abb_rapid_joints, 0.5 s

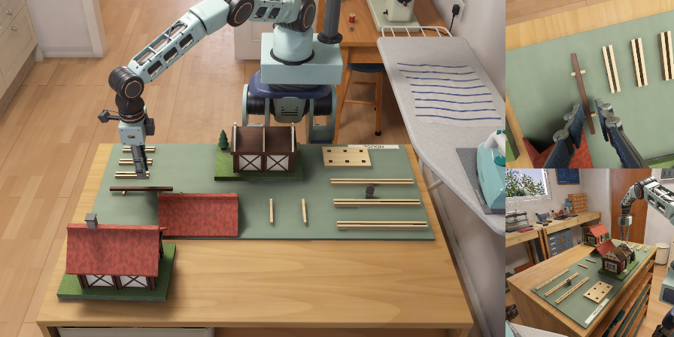R joints 31 61 -21 55 19 68 38, 526 -430 94, -2 -1 -100, -100 -5 2, 24. Torso joints 435. Base. Camera 1638 -92 1069, -75 -2 -66, -2 100 0
MoveAbsJ [31.1,60.5,-21.0,55.1,18.6,67.9,37.8], vmax, fine, tool0;
g_MoveTo 24.0;
Set_torso [435.2];
Set_base [0.0,0.0,0.0];

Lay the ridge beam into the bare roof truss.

MoveAbsJ [35.0,69.8,-20.7,41.6,19.5,71.0,40.3], vmax, fine, tool0;
Set_base [0.0,-0.2,0.0];
